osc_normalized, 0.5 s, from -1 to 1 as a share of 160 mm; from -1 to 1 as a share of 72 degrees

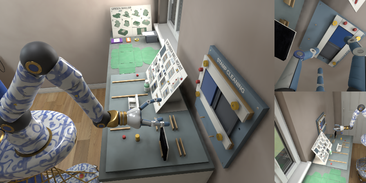R 643 -6 213, 99 4 -14, 14 0 99, 94, tips 0 -12 147, 66 38 146, -66 38 147. Base. Camera 528 -475 801, 3 74 -67, 100 -9 -4

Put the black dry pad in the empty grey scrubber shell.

[-0.257, -0.227, -0.575, -0.005, 0.142, -0.015, -0.32, 0.000, 0.000, 0.000, 0.000, 0.000, 0.000, 0.000, 0.000, 0.000, 0.000, 0.000, 0.000]
